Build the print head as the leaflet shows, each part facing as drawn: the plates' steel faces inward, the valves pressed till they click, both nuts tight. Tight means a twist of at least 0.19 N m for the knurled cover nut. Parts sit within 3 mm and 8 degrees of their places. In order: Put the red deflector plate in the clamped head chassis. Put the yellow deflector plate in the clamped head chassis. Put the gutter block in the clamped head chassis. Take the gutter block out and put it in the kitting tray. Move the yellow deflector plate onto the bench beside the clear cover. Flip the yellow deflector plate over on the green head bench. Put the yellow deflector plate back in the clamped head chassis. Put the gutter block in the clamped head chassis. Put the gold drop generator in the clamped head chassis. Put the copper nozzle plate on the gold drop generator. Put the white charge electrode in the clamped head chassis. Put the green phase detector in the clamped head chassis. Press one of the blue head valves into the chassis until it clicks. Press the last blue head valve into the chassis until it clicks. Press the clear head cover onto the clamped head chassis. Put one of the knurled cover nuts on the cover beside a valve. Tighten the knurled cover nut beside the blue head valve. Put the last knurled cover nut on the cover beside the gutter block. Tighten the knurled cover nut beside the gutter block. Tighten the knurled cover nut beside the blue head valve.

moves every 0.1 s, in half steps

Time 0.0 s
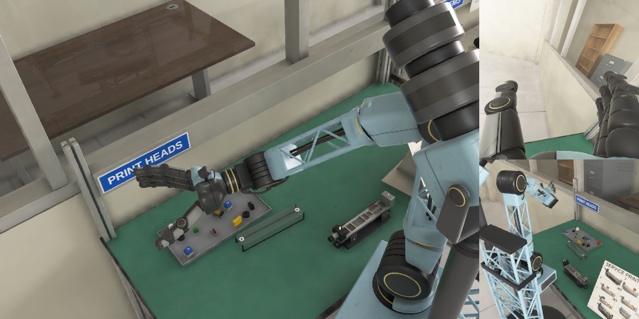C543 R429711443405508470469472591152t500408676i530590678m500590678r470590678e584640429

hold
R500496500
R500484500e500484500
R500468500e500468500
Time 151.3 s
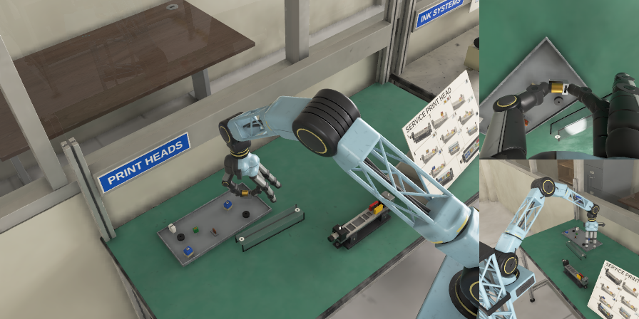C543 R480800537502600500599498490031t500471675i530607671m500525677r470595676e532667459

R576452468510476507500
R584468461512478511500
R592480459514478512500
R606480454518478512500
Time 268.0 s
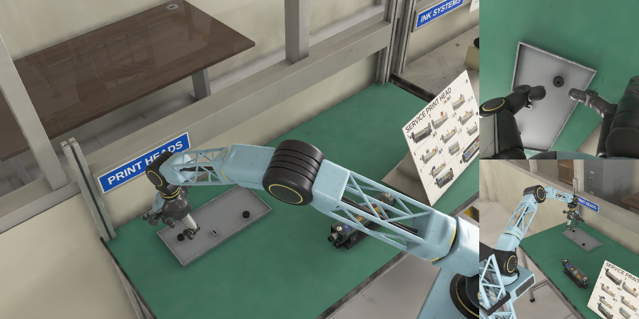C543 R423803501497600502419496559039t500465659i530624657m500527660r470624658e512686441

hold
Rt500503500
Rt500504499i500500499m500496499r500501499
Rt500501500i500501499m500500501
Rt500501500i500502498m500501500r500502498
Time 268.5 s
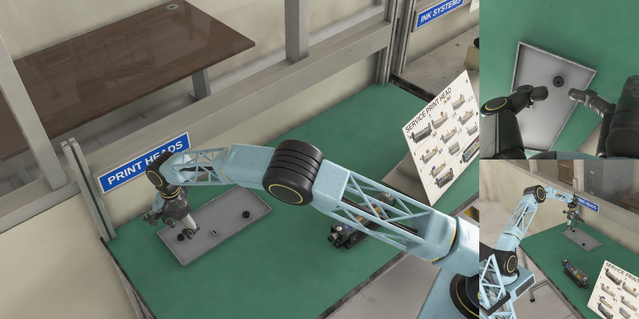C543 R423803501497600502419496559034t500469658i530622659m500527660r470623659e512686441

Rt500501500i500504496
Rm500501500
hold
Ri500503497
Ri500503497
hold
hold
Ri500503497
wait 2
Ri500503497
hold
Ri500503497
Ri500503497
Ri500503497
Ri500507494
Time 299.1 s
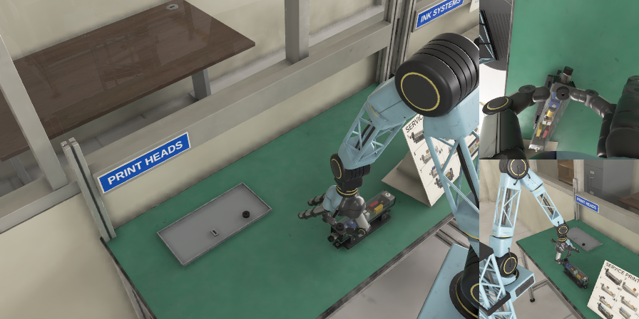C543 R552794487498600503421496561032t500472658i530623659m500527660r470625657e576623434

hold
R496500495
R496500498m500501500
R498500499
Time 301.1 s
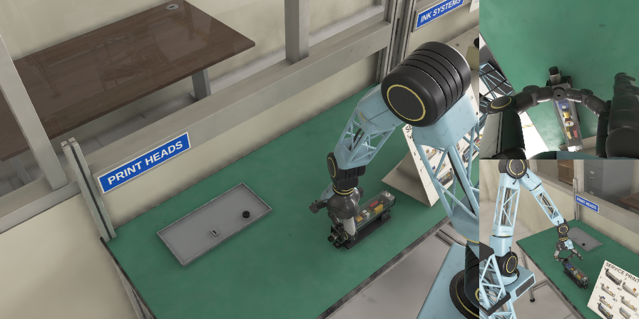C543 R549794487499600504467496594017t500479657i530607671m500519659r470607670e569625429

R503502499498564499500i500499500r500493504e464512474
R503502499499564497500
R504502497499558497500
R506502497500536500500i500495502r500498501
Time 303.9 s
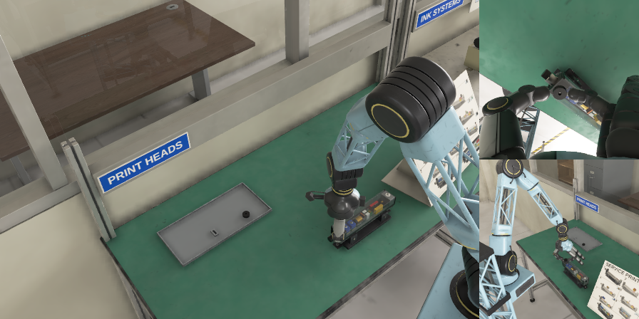C543 R550795487501600504524496597031t500472658i530622660m500526660r470624657e561628423

R500498500499458502500i500504496
R500496500499416502500
R503494504500400500500
R501498503500402500500t500501500i500503497m500499500
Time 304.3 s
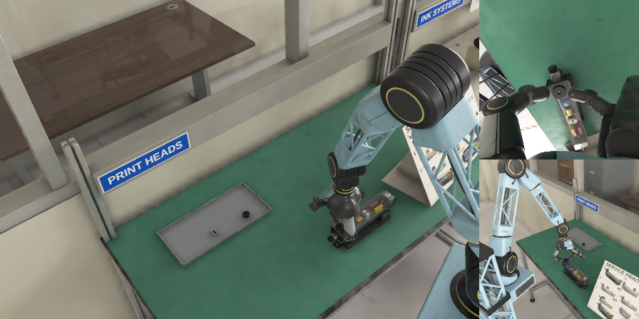C543 R550794487499600504466496594031t500472658i530622660m500526660r470624657e568626428

R498500499500434500500t500504500m500496500
R502502501500474500500t500508500m500492500
Rt500510500m500490500
R500502500t500502499i500503497m500496498r500499501
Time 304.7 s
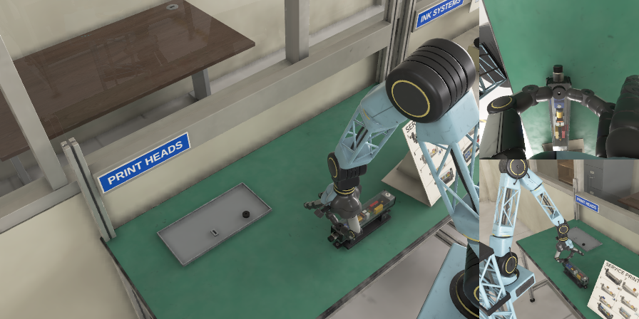C543 R550794487499600504447496585020t500477658i530621660m500521661r470624657e572625431

R500502500t500505496i500499500m500488493r500495505
Rt500511492i500496503m500479487r500493506
R500502500500518500500t500513492i500494505m500477486r500493506
R502500501500540500500t500515492i500495504m500476487r500492506
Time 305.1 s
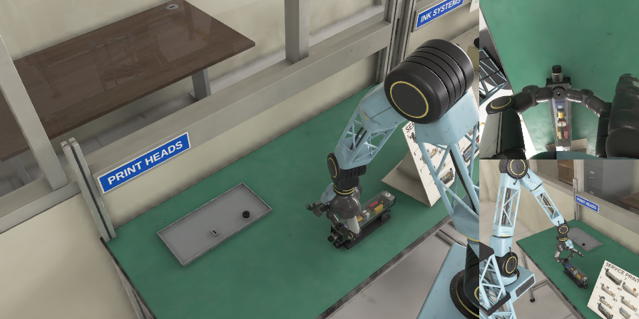C543 R550795487499600504455496589018t500478657i530613667m500519658r470618663e571625431

R502500501500552500500i500496502r500492506
R501500498500554500500i500497502r500492506
R501500498500552500500i500497502r500492505e473508479
R499502497500552500500i500494504r500492505
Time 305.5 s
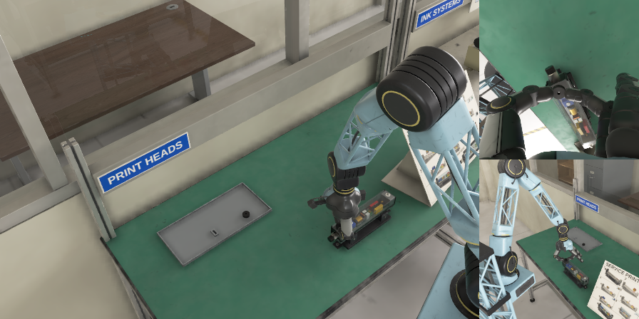C543 R550794488500600504492496600018t500478657i530609670m500519659r470607670e566626427

R499502497500554500500t500515492i500495503
R501502498498554499500i500498501r500494503
R501502498498538499500i500499501
Ri500498501r500496502
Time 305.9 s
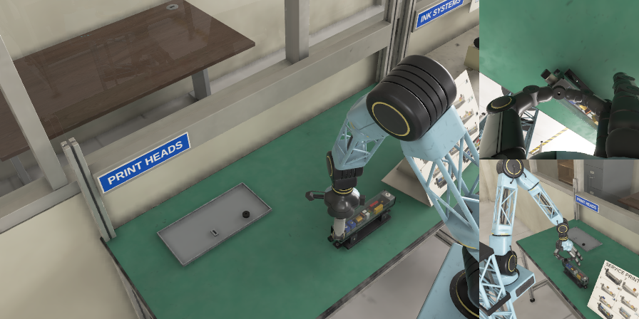C543 R550794488501600504521496598017t500479657i530605672m500519659r470601674e562628424

R501502498i500498501r500496502
R501502498500502500500i500501499r500496502
Ri500499500
hold
Rt500513493m500480490r500498500
Rt500505497i500501500m500491496r500499500
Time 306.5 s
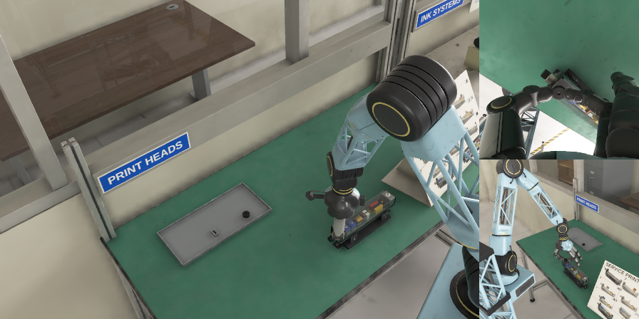C543 R550794488501600504523496597017t500479657i530603673m500519659r470595676e562628423

Rt500499500i500502499m500499500r500501500
Rm500501500
Rt500499500r500501500
Rt500499500
Rt500498500m500501500
Rt500494500i500505497m500505500r500506496
Rt500493501i500513492m500506501r500515491
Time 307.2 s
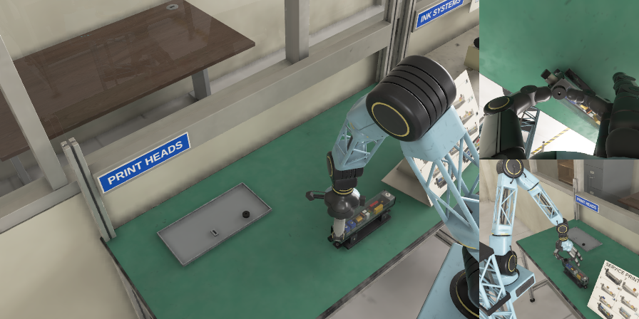C543 R550795487501600504523496597026t500474657i530606671m500524659r470600674e561628424

Rt500496501i500514490m500506501r500516490
Ri500512491m500502501r500518488
Ri500509492r500513490
Ri500507494m500499500r500510492
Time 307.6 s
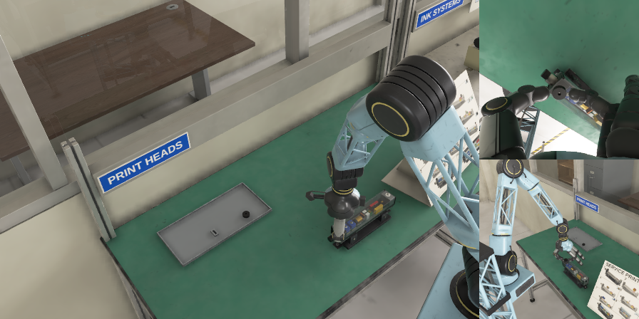C543 R550795487501600504523496597033t500471658i530621660m500527660r470620661e561628424

Rm500499500
Rr500503497
hold
Rr500501499
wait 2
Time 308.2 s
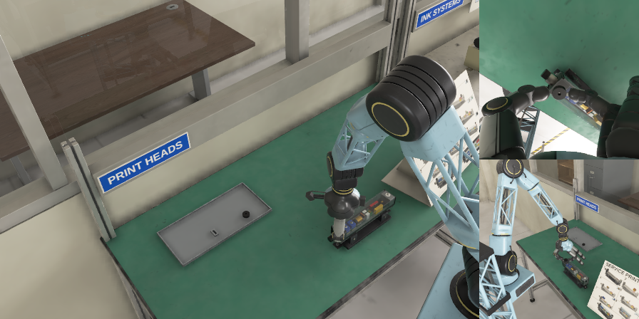C543 R550795487501600504523496597032t500471658i530624657m500526660r470625657e561628424

R500498500500460500500
R500496500500422500500
R502496501499408502500
R500498500499414502500t500502500m500499500
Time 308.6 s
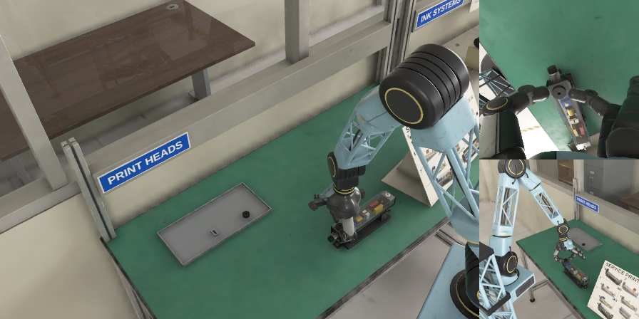C543 R550794487499600504470496595032t500471658i530624657m500526660r470625657e568626428

R500500500500446500500t500505500m500495500
R500502500500480500500t500508500m500492500
Rt500510500m500490500
R500502500t500502498i500498502m500495497r500498502
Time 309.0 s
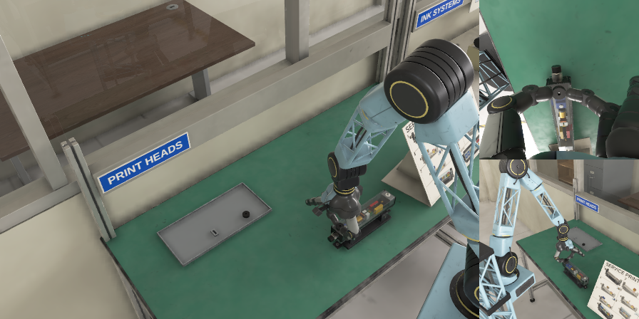C543 R550794487499600503455496589021t500477658i530624657m500521660r470625657e571625431

Rt500506495i500493506m500487492r500496504
R500502500500506500500t500512492m500478486r500493506
R500502500500526500500t500513492i500492506m500478486r500492506
R503500499500548500500t500515493i500492506m500477488r500492506e476508478
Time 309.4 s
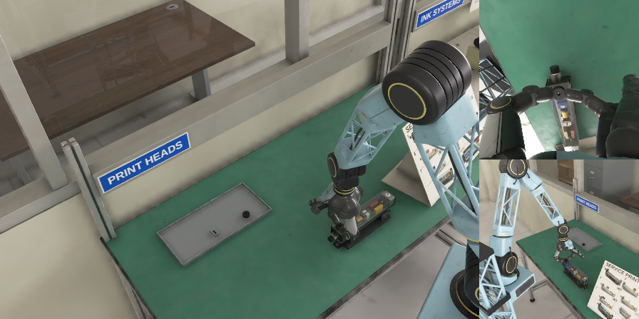C543 R550795487499600503467496594018t500478656i530616664m500519658r470617663e570625430

R501500498500560500500i500492506m500477488r500492506
R501500498500564500500i500492505r500492505
R500502500500564500500i500492505m500476487r500492505
R500502500501560498500i500492505r500492505
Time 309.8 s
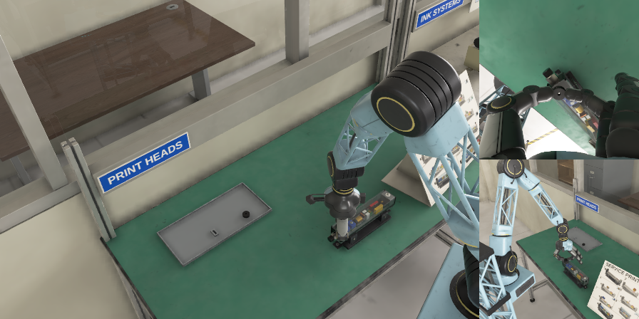C543 R550794488500600504506496600017t500479657i530607670m500520659r470608669e564627425

R503502499501538498500i500492505r500492505
R504502497500516500500r500492505
Rr500492504
hold
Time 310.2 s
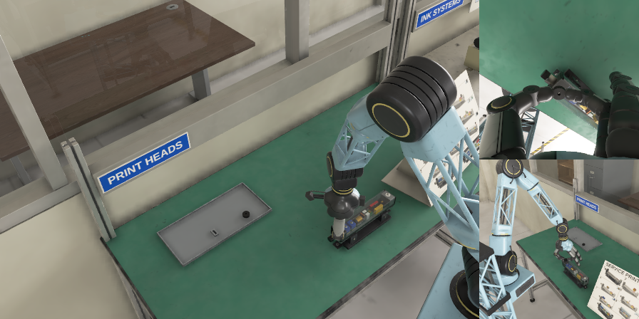C543 R550794488501600504523495597017t500479657i530600675m500519658r470598675e562628423

hold
Rt500507496m500487494r500501500
Rt500500499m500499500r500502499
Rt500499500m500500501r500502499
Rm500501500
Rt500499500
Rt500499500m500500499
Rt500494501i500502499m500504500r500502499
Rt500493501i500513492m500505501r500514492
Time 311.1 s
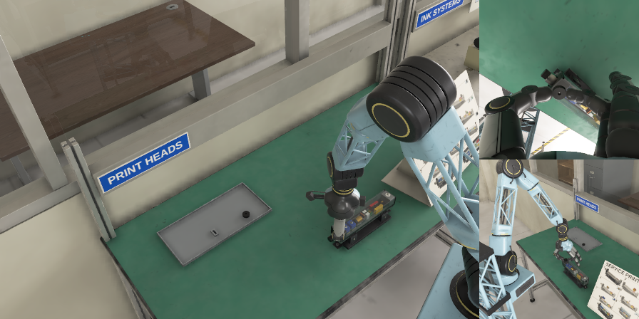C543 R550795487501600504523496597023t500476657i530600675m500522659r470599675e561628423

Ri500519488m500506501r500516490
Rt500498500i500518487m500502501r500516489
Ri500511491r500514490
Ri500508493r500510492
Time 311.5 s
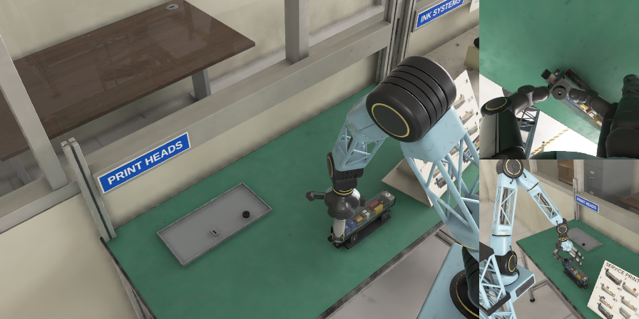C543 R550795487501600504523496597032t500471657i530619662m500527660r470618662e561628423

Rr500506495
Rr500502498
Rr500503497
Ri500501499
Rr500505496
Rr500503497
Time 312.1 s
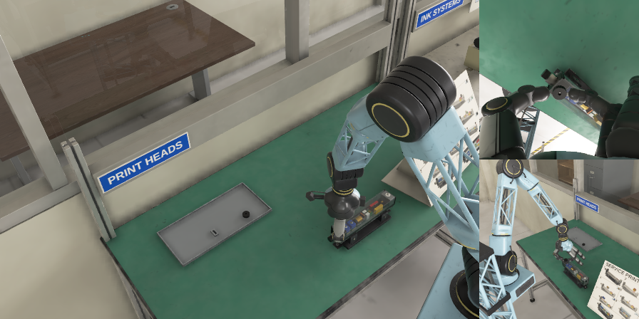C543 R550795487501600504523496597032t500471657i530624657m500526660r470621661e561628423

Rr500505496
R500498500t500499500m500501500r500502498
R500494500
R500488500
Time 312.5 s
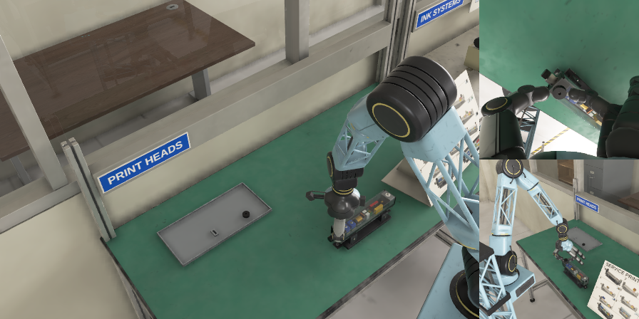C543 R550794487501600504523496597033t500471657i530624657m500527660r470624657e562628423

R500482500
R496470503500502500500
R487456507500506500500
R461460518504514505500
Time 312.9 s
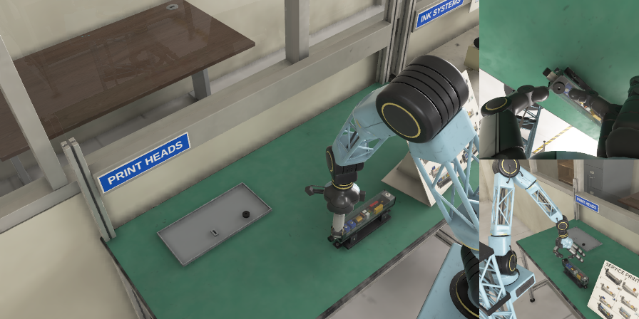C543 R549788488501600504525496597033t500471657i530624657m500527660r470625657e565625419

R422480536513522514500
R398498547520524522500
R391506551522524527500
R392510549517522527500
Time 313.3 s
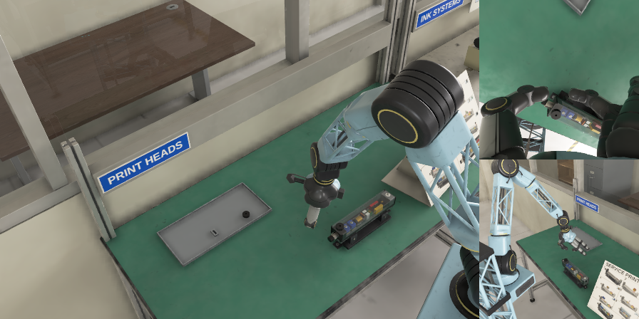C543 R529786497489598516542490590034t500471657i530624657m500527660r470625657e562627418

R391512551509520521500e455528521
R389514552502520513500e426546511
R389516552495520504500
R393518552488520496500e406574511
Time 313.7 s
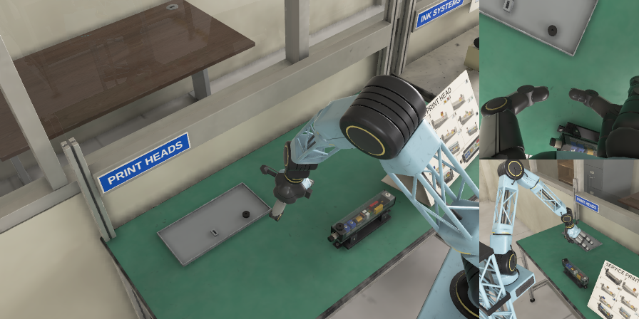C543 R506789508483596521556492582034t500471657i530624657m500527660r470625657e547637421

R402520547482518488500e414578529
R410522545480518482500e431576554
R412530546481520481500e444576575
R413538544483520482500e453580588
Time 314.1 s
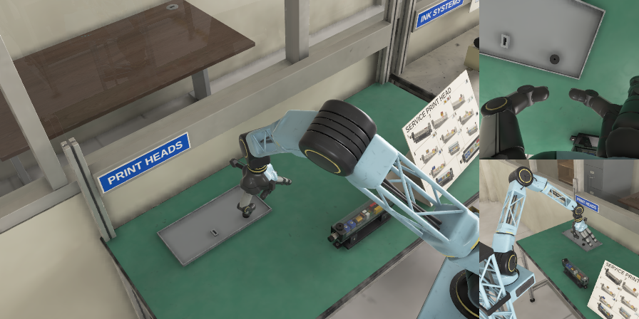C543 R486794517497600508567496574034t500471657i530624657m500527660r470625657e531654431

R435546533488518489500e464570572
R465550520495512497500e476552541
R488538505499506502500e486528518
Re497506505
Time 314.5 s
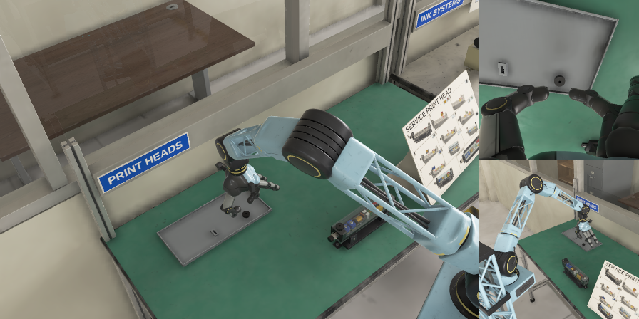C543 R477803522504600502574496568034t500471657i530624657m500527660r470625657e524666441

R502502501
hold
hold
hold
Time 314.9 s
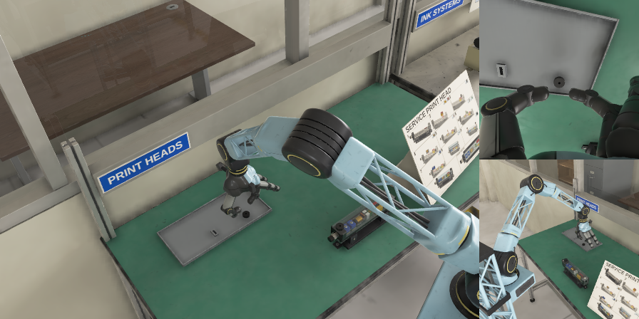C543 R477804522503600502574496567034t500471657i530624657m500527660r470625657e524666441

R500528500
R502552501
R502554501
R502532501502500501500t500502500m500498500
